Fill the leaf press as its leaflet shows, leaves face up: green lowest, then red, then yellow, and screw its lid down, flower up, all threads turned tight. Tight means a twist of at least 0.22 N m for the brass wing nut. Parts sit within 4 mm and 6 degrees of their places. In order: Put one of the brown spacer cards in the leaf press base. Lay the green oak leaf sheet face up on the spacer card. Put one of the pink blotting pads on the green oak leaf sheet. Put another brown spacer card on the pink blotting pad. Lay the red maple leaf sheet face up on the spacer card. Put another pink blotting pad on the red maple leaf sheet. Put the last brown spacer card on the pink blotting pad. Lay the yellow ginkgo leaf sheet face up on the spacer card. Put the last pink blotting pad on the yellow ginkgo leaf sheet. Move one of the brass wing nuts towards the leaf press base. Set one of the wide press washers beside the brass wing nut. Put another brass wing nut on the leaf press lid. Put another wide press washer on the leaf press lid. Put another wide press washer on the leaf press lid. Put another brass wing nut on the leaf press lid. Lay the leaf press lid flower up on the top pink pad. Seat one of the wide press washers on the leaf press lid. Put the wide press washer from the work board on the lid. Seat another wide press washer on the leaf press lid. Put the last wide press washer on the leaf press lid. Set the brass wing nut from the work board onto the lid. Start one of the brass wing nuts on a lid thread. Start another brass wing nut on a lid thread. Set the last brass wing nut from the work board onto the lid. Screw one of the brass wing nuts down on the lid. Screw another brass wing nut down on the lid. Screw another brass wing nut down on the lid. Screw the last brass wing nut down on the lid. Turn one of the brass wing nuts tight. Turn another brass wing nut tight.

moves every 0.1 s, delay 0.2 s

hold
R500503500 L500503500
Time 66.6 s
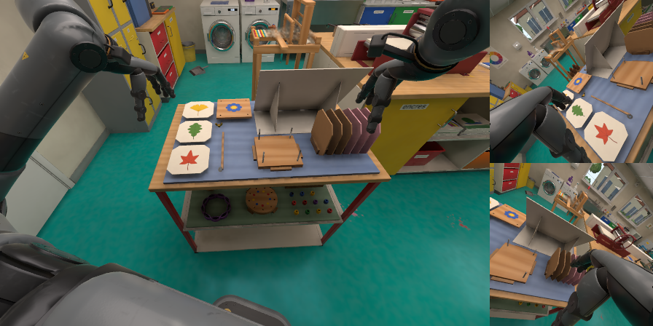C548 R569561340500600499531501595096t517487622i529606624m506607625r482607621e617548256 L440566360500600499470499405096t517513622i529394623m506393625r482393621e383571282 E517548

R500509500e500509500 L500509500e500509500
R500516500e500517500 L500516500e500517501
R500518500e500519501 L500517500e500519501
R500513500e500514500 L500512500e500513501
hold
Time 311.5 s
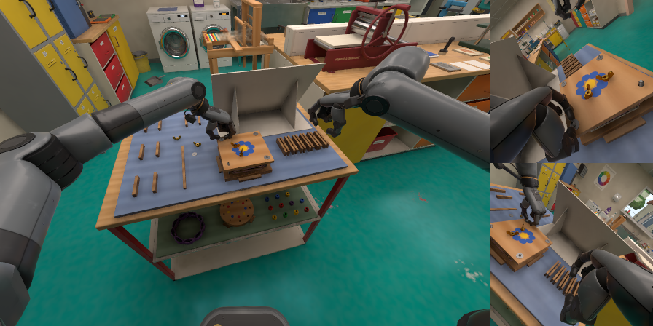C547 R557585360500600500461500592017t517523608i526570609m506543575r487540567e620556268 L476614386500600500406499465003t516469608i525443609m506455565r487458558e411560303 E500547

hold
Lt502491496i499508495r500500501
Lt501498500i500500498m500501504r500502504
Lt501505501i501491499m500499507r500503509
Lt501508500i501488500m500501509r500501507
Lt501510501i501488501m500500507r500500506
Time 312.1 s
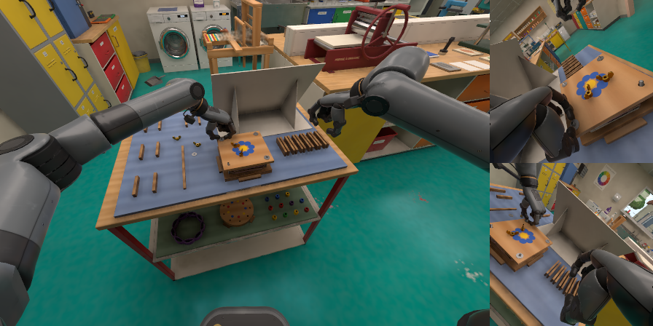C547 R557585360500600500461500592017t517523608i526570609m506543575r487540567e620556268 L476614386500600500407501464003t516469608i525443609m506456565r487458558e410560303 E500547

Lt501509501i501494501m500501504r500500503
hold
Lt500504500i500498500
hold
Lt499500500i500501500
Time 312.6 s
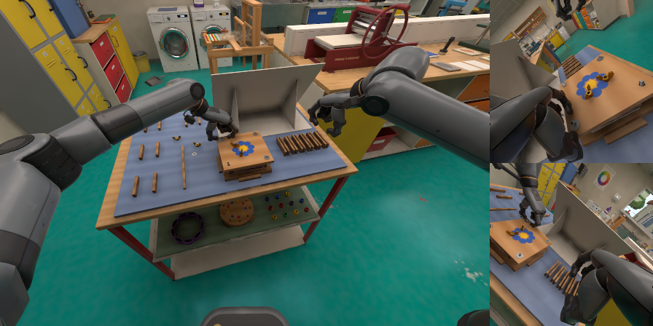C547 R557585360500600500461500592017t517523608i526570609m506543575r487540567e620556268 L476614386501600500407501464018t518478608i526431609m506456575r487459567e410560303 E500547

L499500500t500496499i500505499m500500498r500500498
L499496499t500492499i499508498m500500497r500500497
L500491499t500491498i499507497m500500497
L500487500t499501501i500496501m500500502r500500502
L496487500500501500500e499491501
L489488501500504500500t500505502
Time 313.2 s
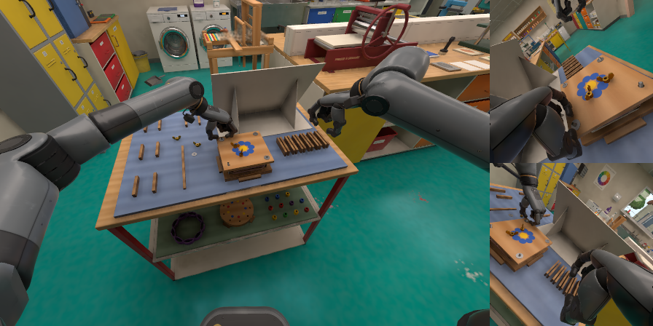C547 R557585360500600500461500592017t517523608i526570609m506543575r487540567e620556267 L476612386500600500407500464009t518473606i525437606m506456572r487459564e410560302 E500547

L478496502500508500500
L467510502500512500500i500499501
L459519503499514500500
L457522504499515500500
L463520503500514500500
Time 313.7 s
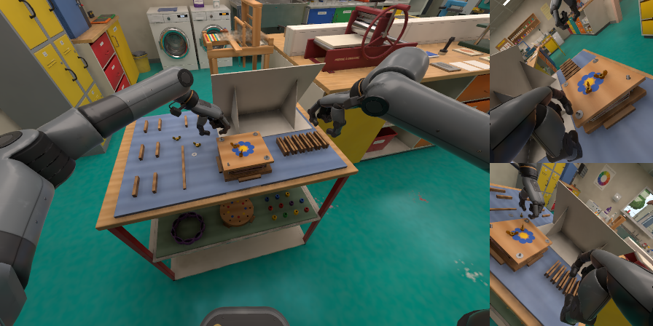C547 R557586360500600500461500592017t517523608i526570609m506543575r487540567e620556267 L467610387500600500403501475016t517477608i526431609m506456575r487459567e409559302 E500547

L470517502500511501500
L478511501500508501500
L489505501
L496501501
L499500500
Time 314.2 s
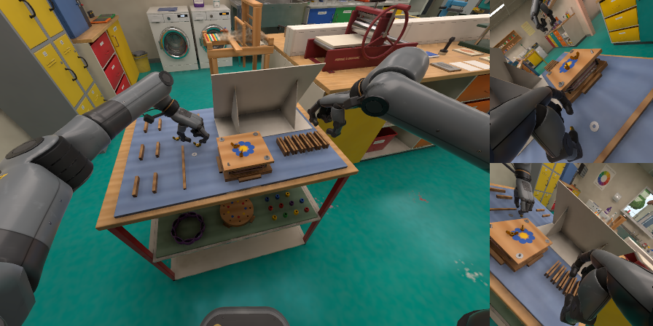C547 R557586360500600500461500592017t517523608i526570609m506543575r487540567e620556267 L448620387501600500400501498017t517477608i526430609m506456575r487459567e414563304 E500547

hold
hold
hold
L501505493500503500500
L501511487500506500500
L500514486500506500500
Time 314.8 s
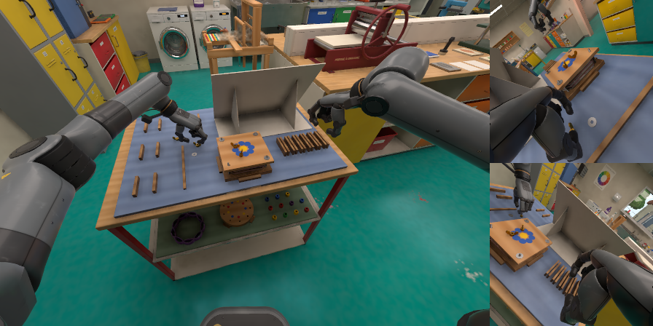C547 R557586360500600500461500592017t517523608i526570609m506543575r487540567e620556267 L447620387500600500400500499017t517477608i526430609m506456575r487459567e415562304 E500547

L500513488500505500500e492503495
L501512492500503500500
L500511497
L500511499
L500510500
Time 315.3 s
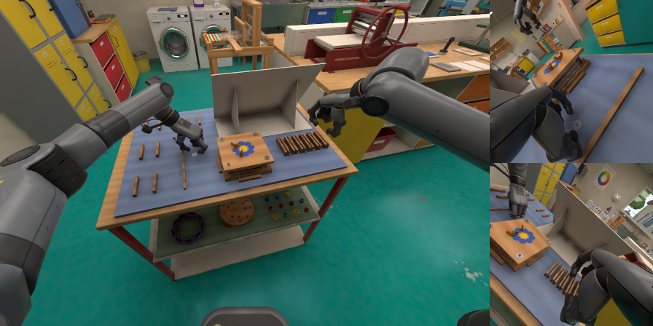C547 R557586360500600500461500592017t517523608i526570609m506543575r487540567e620556267 L448627382500600500400500507017t517477608i526430609m506456575r487459567e410565302 E500547

L500506500
hold
hold
L499503500t500497500i500503500
L499502500t500495500i500505500
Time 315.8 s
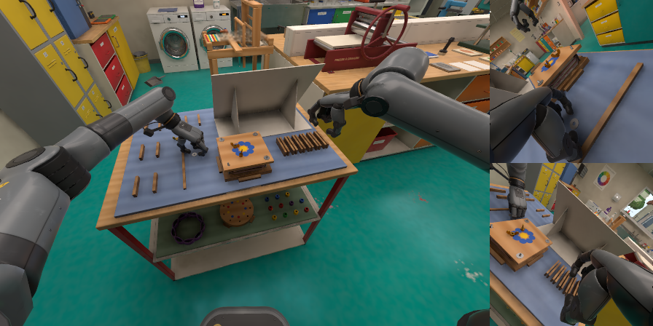C547 R557586360500600500461500592017t517523608i526570609m506543575r487540567e620556268 L448630382499600500400499507017t517477608i526430609m506456575r487459567e411567302 E500547

L499501500i500505500
Li499505500
Li499505500
Lt500498500i499505500
Lt500497500i499505500
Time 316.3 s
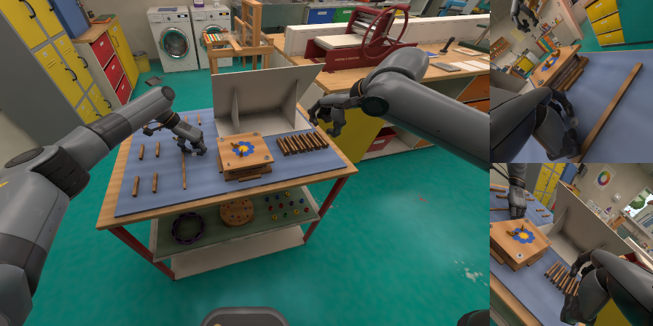C547 R557586360500600500461500592017t517523608i526570609m506543575r487540567e620556267 L447629382499600500400499507010t517473608i525437609m506456575r487459567e411566302 E500547

Lt500497500i499505500
Lt500496500i499505500
Li499505500
L499501500t500496500i499505500
Lt501499499i500501499
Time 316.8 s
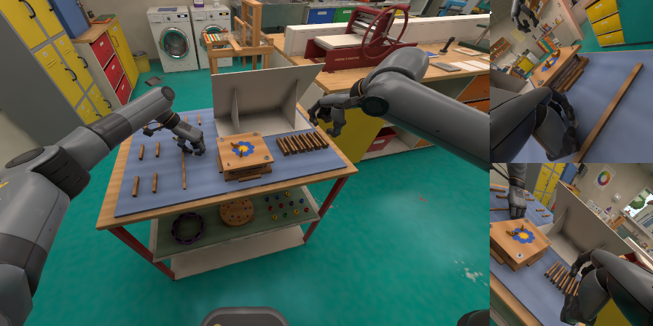C547 R557586360500600500461500592017t517523608i526570609m506543575r487540567e620556267 L447630382500600500400500507001t517469608i525445609m506456575r487459567e411567302 E500547

Lt501498498i500501498m500500499r500500499
Lt501501499i501496500
Lt500507501i501488501
Lt499510502i501484502m500500501r500500501
Lt499509501i501485501m500500501
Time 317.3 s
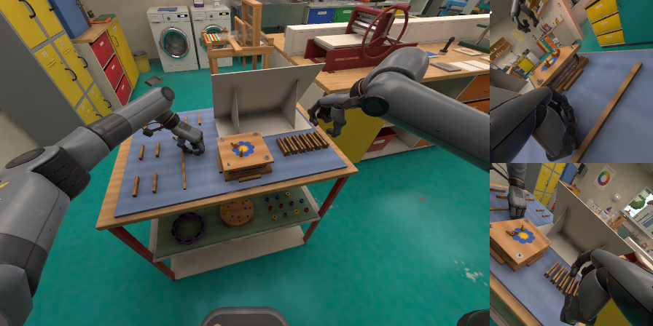C547 R557586360500600500461500592017t517523608i526570609m506543575r487540567e620556267 L447630381500600500400500507000t518467607i525446608m506456574r487459566e411567302 E500547

Lt500508501i501492500
Lt500507500i500498500
Lt501506500
hold
Lt501503500
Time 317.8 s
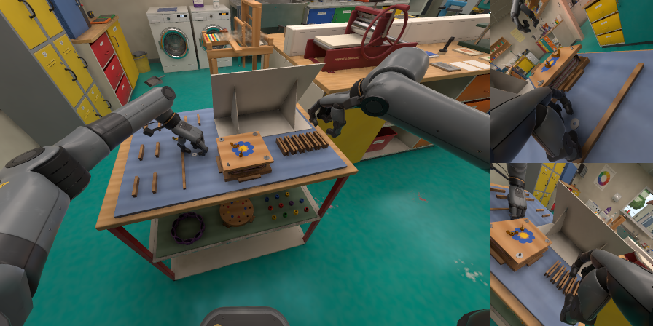C547 R557586360500600500461500592017t517523608i526570609m506543575r487540567e620556267 L448629382500600500400500507017t517477608i526430609m506456575r487459567e411567302 E500547

L498501500
L499498501t501502500
L500493502t501501500
L501487502t500499500
L501482503t500498500
L498482510t499498500
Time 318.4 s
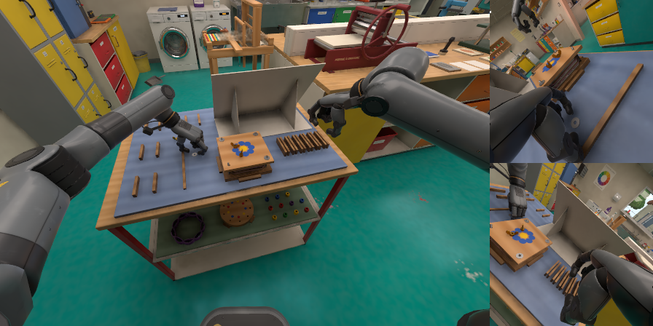C547 R557586360500600500461500592017t517523608i526570609m506543575r487540567e620556267 L448628382500600500400500507020t518480607i526431609m506456575r487459567e411566302 E500547

L496485516
L498491512
L499496506t500499500
hold
hold
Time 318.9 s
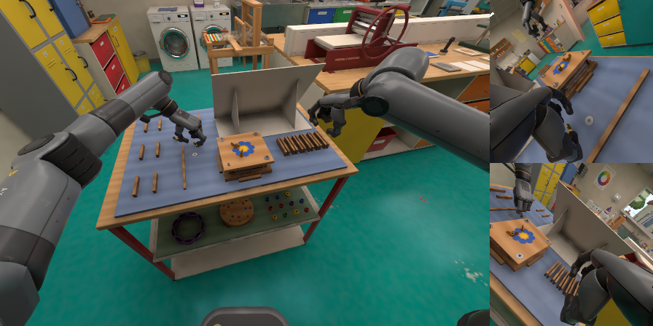C547 R557586360500600500461500592017t517523608i526570609m506543575r487540567e620556267 L447620387500600500400500507018t517478607i526431609m506456575r487459567e418562306 E500547

hold
L500500500
L500501499
L501505494
L503511488
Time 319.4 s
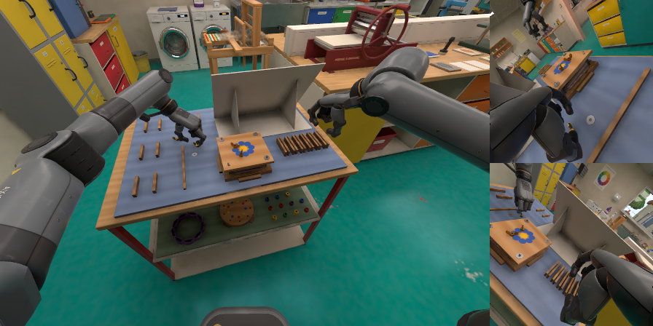C547 R557586360500600500461500592017t517523608i526570609m506543575r487540567e620556267 L447620387500600500400500507017t517477607i526431609m506456575r487459567e419562306 E500547

L503513486
L502514488
L501513493e492502495
L501512496e498502499
L501510499
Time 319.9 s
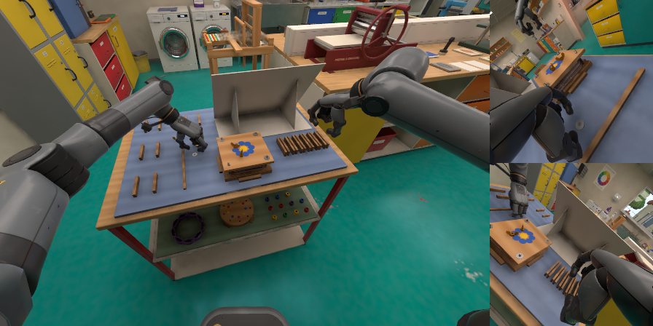C547 R557585360500600500461500592017t517523608i526570609m506543575r487540567e620556267 L448626382500600500400500507017t517477607i526431609m506456575r487459567e411565302 E500547

L500510499
L500505500
hold
hold
L499503500t501497500i500503500
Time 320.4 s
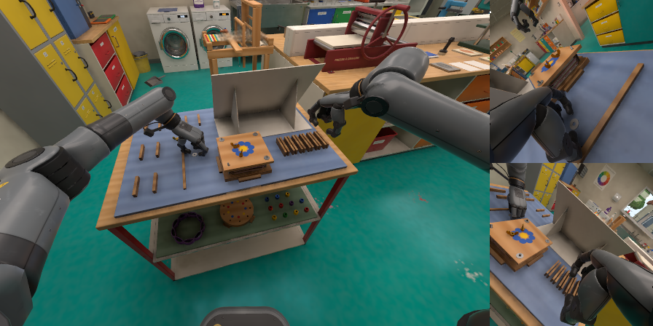C547 R557586360500600500461500592017t517523608i526570609m506543575r487540567e620556268 L448630382500600500400500507017t517477607i526431609m506456575r487459567e411567302 E500547

L498502500t500495500i499505500
Li499505500
Lt500496500i499505500
L500502500i499505500
Lt500497500i499505500
Lt501497500i500505500
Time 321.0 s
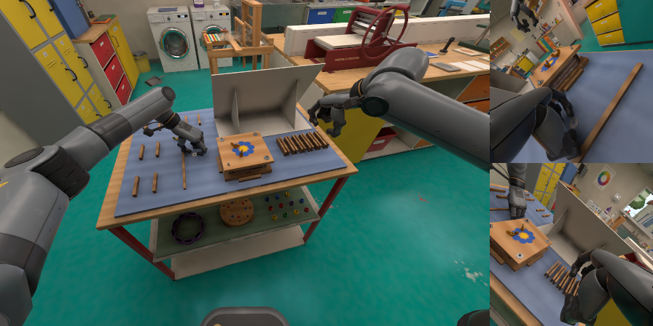C547 R557586360500600500461500592017t517523608i526570609m506543575r487540567e620556267 L448630382499600500400499507010t517474608i525436609m506456575r487459567e411566302 E500547

L500501500500500500500t500497500i499505500
Lt500497500i499505500
Lt501500499i500502499r500500499
L499501500t501496497i499505496m500500497r500500497
Lt502492496i500508494
